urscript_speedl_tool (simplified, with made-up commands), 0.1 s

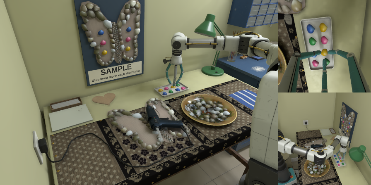R 231 611 1125, 0 100 1, 11 -1 99, 30, tips 0 -21 200, 19 11 200, -18 10 199. Base. Camera 645, 0 52 85, 100 0 0

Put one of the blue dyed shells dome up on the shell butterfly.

speedl(in_tool([0.001, -0.002, 0.036, 0.00, 0.00, 0.00]), a=5)
rq_move(212)
set_thumb([0.000, 0.000, 0.000])
set_index([0.000, 0.000, 0.000])
set_middle([0.000, 0.000, 0.000])
set_base([0.000, 0.000, 0.00])
